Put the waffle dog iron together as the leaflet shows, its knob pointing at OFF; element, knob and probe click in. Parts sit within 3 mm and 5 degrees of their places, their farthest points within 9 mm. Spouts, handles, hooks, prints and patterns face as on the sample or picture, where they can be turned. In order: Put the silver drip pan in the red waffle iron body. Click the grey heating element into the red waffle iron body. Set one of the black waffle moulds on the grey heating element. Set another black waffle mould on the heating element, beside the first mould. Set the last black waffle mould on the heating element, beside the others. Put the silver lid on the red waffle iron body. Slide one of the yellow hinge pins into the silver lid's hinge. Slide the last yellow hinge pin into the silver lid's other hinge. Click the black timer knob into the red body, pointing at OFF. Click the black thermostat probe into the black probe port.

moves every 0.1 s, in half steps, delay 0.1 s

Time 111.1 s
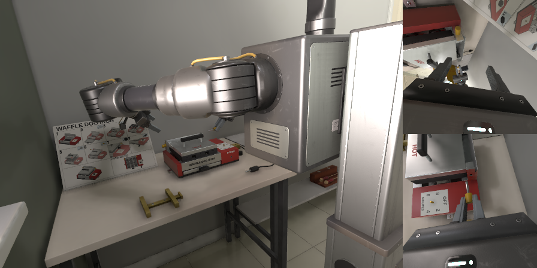C515 R509582548437573473454493589014e600520524 L438560514547562563462450578080e426516411

R466542501490504499500
R475528501
R488518499
R494510498
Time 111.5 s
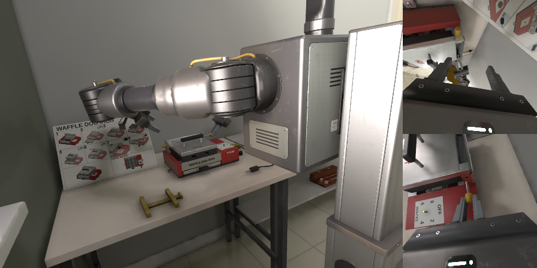C515 R503590548437571469456500590014e585523518 L438560514548562563462450578080e426516411

hold
hold
hold
R499500498
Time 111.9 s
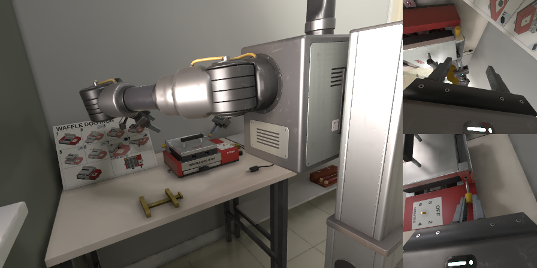C515 R502591548436571469456500590014e584524518 L438560514547562563462450578080e426516411

R495500496499498502500
R493500496499498504500
R489500495
R489500495
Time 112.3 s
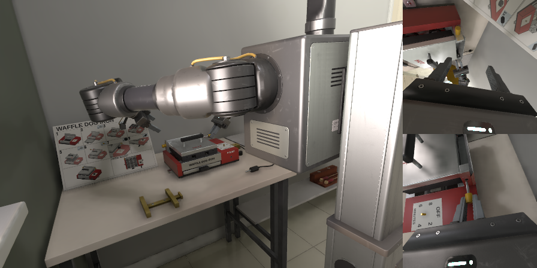C515 R501591547436570468456500590014e582525517 L438560514547562563462450578080e426516411

R489500495
R491498495
R490500493
R486500492
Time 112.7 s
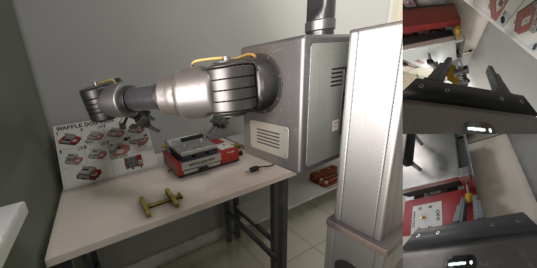C515 R499591547436570469456500590014e581525516 L438560514547562563462450578080e426516411

R486500492
R486500492
R486500492
R486500492
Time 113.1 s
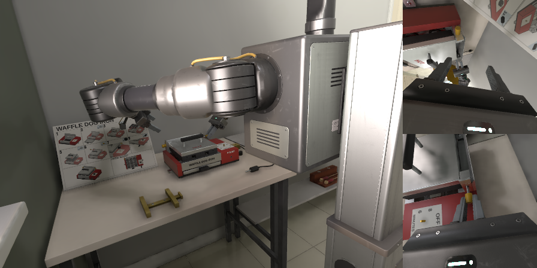C515 R497591545436570468456500590014e579525515 L438560514547562563462450578080e426516411

R486500492
R486500492
R486500492
R486500492
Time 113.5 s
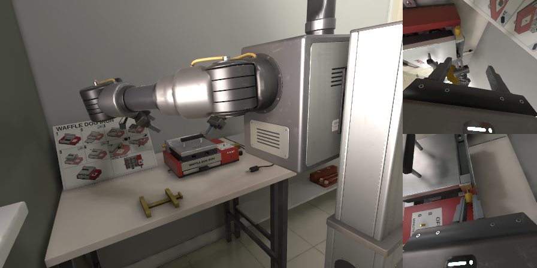C515 R495591544436570468456500590014e577525514 L438560514547562563462450578080e426516411

R486500492
R488500492
hold
hold
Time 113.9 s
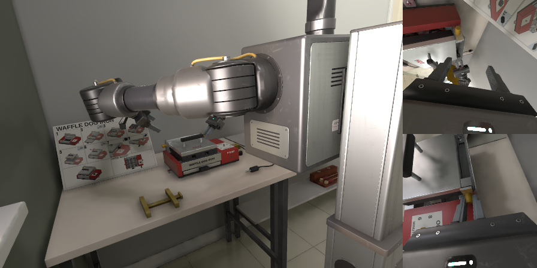C515 R493591544436570468456500590014e575525513 L438560514547562563462450578080e426516411

R497502497
R499502498
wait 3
R500500500
hold
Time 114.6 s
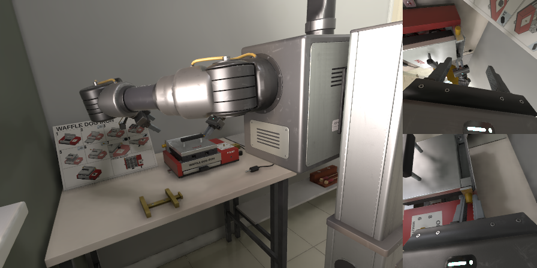C515 R493591544435570469456500590014e575525513 L438560514547562563462450578080e426516411

hold
hold
R500500500500500500514
hold
hold
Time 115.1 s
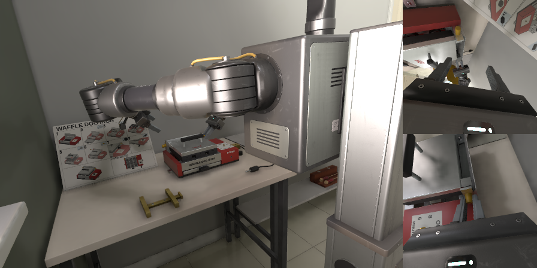C515 R493591544436570468455500590014e575525513 L438560514547562563462450578080e426516411

hold
hold
hold
R506494502
R513486504
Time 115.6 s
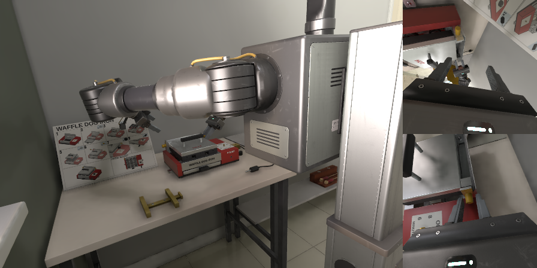C515 R493591544436570468455500590028e575525513 L438560514547562563462450578080e426516411

R526474510502498501500
R536468511508492500518
R540476505523478500500
R537490496537464500500
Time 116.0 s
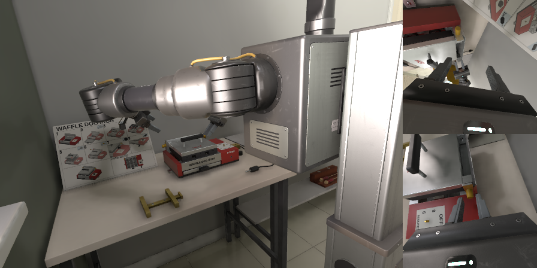C515 R498587545436570469454497589028e582522517 L438560514548562563462450578080e426516411

R536502490544454500500
R535506487548446499500
R535508487548442499500
R535508487546442499500
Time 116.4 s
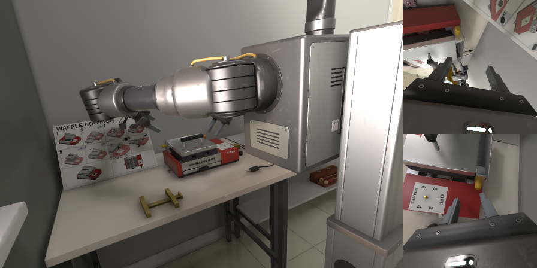C515 R505586544445579473429474565046e591517522 L438560514548562563462450578080e426516411

R537508488543440496500
R537508488541440495500
R535506487539438495500
R536508485538436492500
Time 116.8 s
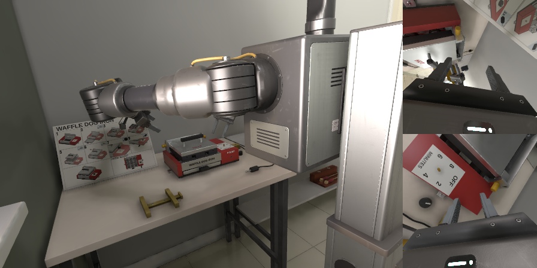C515 R513588541458588479410461519046e594509523 L438560514548562563462450578080e426516411

R535506487534434491500
R535506487530434490500
R535506487528432489500
R535508487529432487500
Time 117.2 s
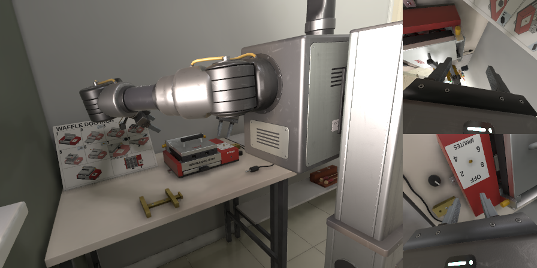C515 R520589539472595485411468466046e594501522 L438560514548562563462450578080e426516411

R535506487525432486500
R537506488521432485500
R537506488519432485500e486484492
R537508488515434484500e489496495
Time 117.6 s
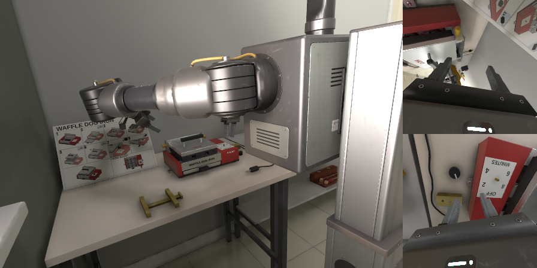C515 R528591536486599493438486423046e590494520 L438560514548562563462450578080e426516411

R533518487510444486500e490504497
R533530487508456488500e498514501
R531540486504472493500
R527546487503484497500
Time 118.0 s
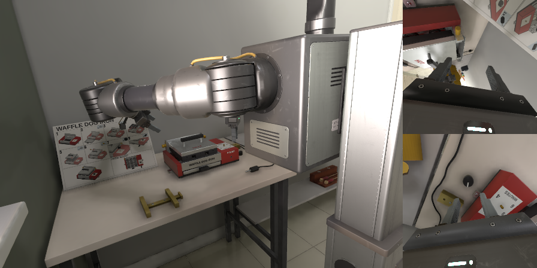C515 R535594533498600499473498404046e589495519 L438560514548562563462450578080e426516411

R519540491
R512526495
R507512498
hold
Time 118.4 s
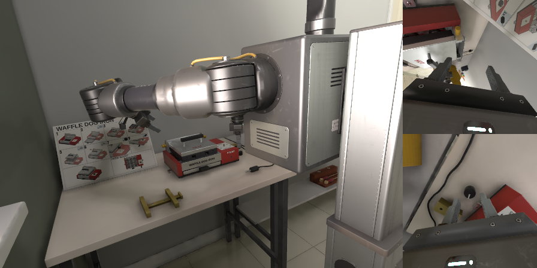C515 R539603531500600500480500402046e591499521 L438560514547562563462450578080e426516411

hold
hold
R498504499
R498512499
R500522500e496524501
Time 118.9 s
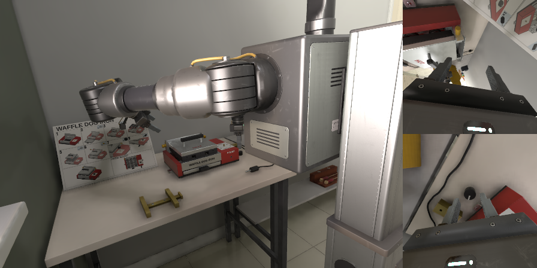C515 R539603531500600500480500402046e591500521 L438560514547562563462450578080e426516411

R500530500500498500500e501536504
R500534500e498538501
R500534500e494532498
R498526499
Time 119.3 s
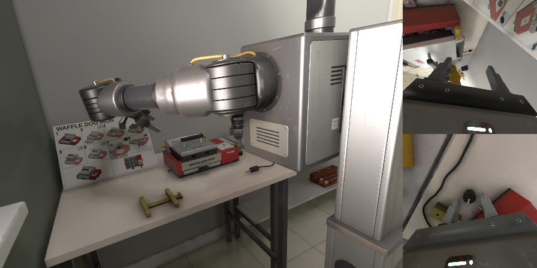C515 R539609531500600500481500402046e590506521 L438559514547562563462450578080e426516411

R498514499500500500500
R500508500
hold
hold
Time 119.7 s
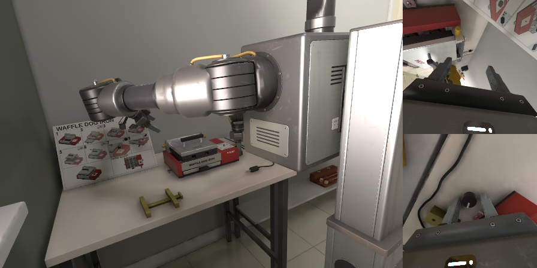C515 R539613531500600500481500402046e589509521 L438560514547562563462450578080e426516411

R502500499500500500460
R502500501500500500460
R500500500500500500460
R500500500500500500468
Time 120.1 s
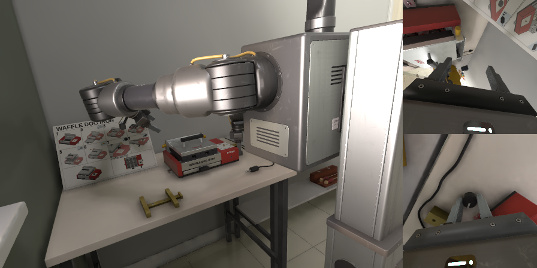C515 R539613531500600500481500402031e589509521 L438560514547562563462450578080e426516411

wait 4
R500496500
R501492498
R499484498
R497472497
